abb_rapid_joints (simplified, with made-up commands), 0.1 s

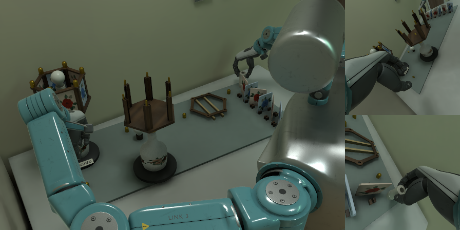R joints 92 77 -110 53 133 -36 -44, 494 -658 74, 0 0 -100, 100 -2 0, 22, tips 15 28 125, 24 66 125, 6 64 126. L joints 101 47 -70 81 103 -77 -25, 579 220 313, 0 0 -100, -50 87 0, 34, tips 15 -22 124, 24 -71 125, 7 -71 125. Torso joints 255. Base. Camera 2 682 927, 43 -67 -60, -86 -51 -5
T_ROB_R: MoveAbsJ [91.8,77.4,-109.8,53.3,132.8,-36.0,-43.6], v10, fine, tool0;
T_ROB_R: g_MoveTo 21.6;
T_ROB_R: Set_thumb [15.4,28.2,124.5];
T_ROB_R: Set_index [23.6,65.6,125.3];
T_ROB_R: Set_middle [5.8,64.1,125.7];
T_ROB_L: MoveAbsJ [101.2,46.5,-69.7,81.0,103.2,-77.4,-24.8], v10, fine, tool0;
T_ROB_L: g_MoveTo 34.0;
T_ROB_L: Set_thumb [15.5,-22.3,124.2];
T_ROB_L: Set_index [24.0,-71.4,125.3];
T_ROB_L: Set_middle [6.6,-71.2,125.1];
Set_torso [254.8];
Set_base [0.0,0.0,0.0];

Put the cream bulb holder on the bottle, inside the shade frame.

T_ROB_R: MoveAbsJ [93.7,78.2,-109.9,54.4,130.3,-37.0,-41.7], v80, fine, tool0;
T_ROB_R: g_MoveTo 6.8;
T_ROB_R: Set_thumb [16.2,39.8,121.6];
T_ROB_R: Set_index [22.7,59.9,123.9];
T_ROB_R: Set_middle [5.7,58.3,123.8];
T_ROB_L: g_MoveTo 33.9;
T_ROB_L: Set_thumb [15.6,-22.1,124.3];
T_ROB_L: Set_index [24.0,-70.8,125.3];
Set_base [0.0,-0.1,0.0];
